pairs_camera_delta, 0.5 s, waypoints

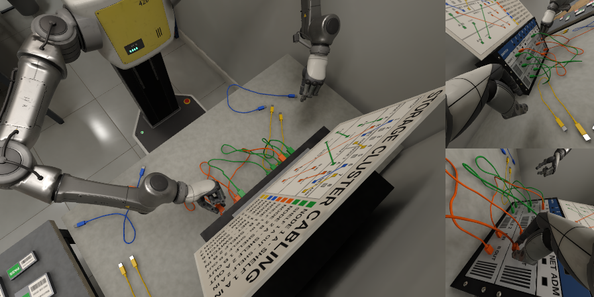R -11 191 768, 49 74 47, 76 -62 18, 5, tips 16 35 135, 20 63 138, 7 49 68, -12 47 60. L 305 -205 889, -7 59 81, 11 -80 59, 11, tips 15 -31 134, 16 -70 135, 7 -47 80, -11 -43 71. Base. Camera 941, -1 -38 -93

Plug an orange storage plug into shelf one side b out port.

R: position x=+8 y=+10 z=-3 rotation rx=+1.5 ry=+2.2 rz=+0.6 grip=-5 thumb thumb_x=+7 thumb_y=+21 thumb_z=-7 index index_x=+1 index_y=-22 index_z=-8 middle middle_x=+0 middle_y=+0 middle_z=+0 ring ring_x=+0 ring_y=+0 ring_z=+0 | L: position x=+0 y=+0 z=+0 grip=+1 thumb thumb_x=+0 thumb_y=+0 thumb_z=+0 index index_x=+0 index_y=+0 index_z=+1 middle middle_x=+0 middle_y=+0 middle_z=-1 ring ring_x=+0 ring_y=+0 ring_z=-1 | base forward=+0 left=+0 turn_left=+0.0
